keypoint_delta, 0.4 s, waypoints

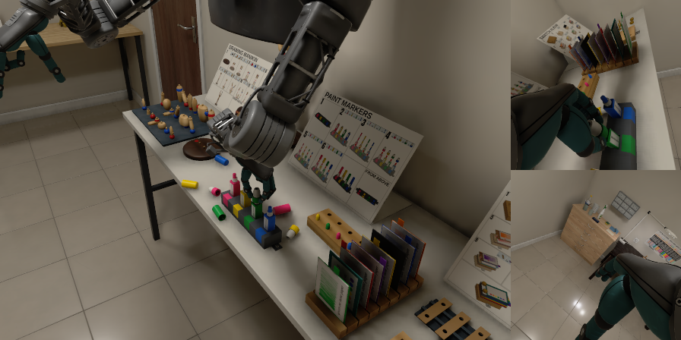R -443 283 742, 0 100 0, -74 0 -67, 96, tips 15 -12 123, 23 106 124, 6 106 125, -10 40 66. L 12 671 898, 0 100 0, -92 1 40, 19, tips 15 -27 124, 24 -62 125, 7 -62 125, -10 -43 56. Base. Camera 1585, 1 54 84, 100 -1 0

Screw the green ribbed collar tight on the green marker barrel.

R500500500t500500500i499500500m499500500r500500500 L500498500481501483519501517t500506500i500490500m500489500r500501505 B500500500
